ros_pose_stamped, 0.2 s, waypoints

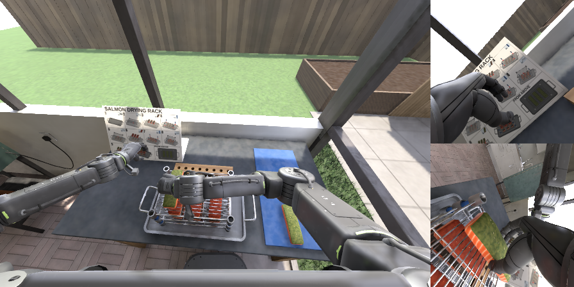R 364 162 185, 46 2 -89, 5 100 5, 41, tips 11 11 104, 20 66 105, 5 65 105, -9 36 47, -18 35 43. L 529 331 175, 39 -1 -92, -91 14 -39, 27, tips 12 -20 104, 20 -59 105, 6 -59 106, -8 -33 55, -18 -32 50. Base. Head 0 49. Camera 132 2 702, 66 0 -75, 0 -100 0
right_pose: {position: {x: 0.3639, y: 0.1618, z: 0.1854}, orientation: {x: 0.028, y: 0.972, z: 0.018, w: 0.234}}
right_gripper: {position: 0.0413}
right_thumb: {thumb_x: 0.0114, thumb_y: 0.0112, thumb_z: 0.1043}
right_index: {index_x: 0.0203, index_y: 0.0656, index_z: 0.1053}
right_middle: {middle_x: 0.0051, middle_y: 0.0646, middle_z: 0.1052}
right_ring: {ring_x: -0.0087, ring_y: 0.0360, ring_z: 0.0469}
right_little: {little_x: -0.0183, little_y: 0.0348, little_z: 0.0428}
left_pose: {position: {x: 0.5291, y: 0.3313, z: 0.1747}, orientation: {x: -0.642, y: 0.740, z: -0.137, w: 0.148}}
left_gripper: {position: 0.0267}
left_thumb: {thumb_x: 0.0125, thumb_y: -0.0198, thumb_z: 0.1044}
left_index: {index_x: 0.0202, index_y: -0.0590, index_z: 0.1049}
left_middle: {middle_x: 0.0058, middle_y: -0.0593, middle_z: 0.1056}
left_ring: {ring_x: -0.0080, ring_y: -0.0333, ring_z: 0.0551}
left_little: {little_x: -0.0181, little_y: -0.0323, little_z: 0.0502}
base: {forward: 0.0000, left: 0.0000, turn_left: 0.000}
head: {pan: -0.001, tilt: 0.849}

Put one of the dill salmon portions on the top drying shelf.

right_pose: {position: {x: 0.3650, y: 0.1611, z: 0.1757}, orientation: {x: 0.028, y: 0.972, z: 0.018, w: 0.234}}
right_gripper: {position: 0.0264}
right_thumb: {thumb_x: 0.0117, thumb_y: 0.0272, thumb_z: 0.1016}
right_index: {index_x: 0.0190, index_y: 0.0580, index_z: 0.1042}
right_middle: {middle_x: 0.0054, middle_y: 0.0567, middle_z: 0.1032}
right_ring: {ring_x: -0.0090, ring_y: 0.0354, ring_z: 0.0466}
right_little: {little_x: -0.0180, little_y: 0.0348, little_z: 0.0427}
left_pose: {position: {x: 0.5291, y: 0.3318, z: 0.1745}, orientation: {x: -0.642, y: 0.740, z: -0.136, w: 0.148}}
left_thumb: {thumb_x: 0.0124, thumb_y: -0.0200, thumb_z: 0.1044}
left_ring: {ring_x: -0.0080, ring_y: -0.0333, ring_z: 0.0543}
left_little: {little_x: -0.0178, little_y: -0.0324, little_z: 0.0495}
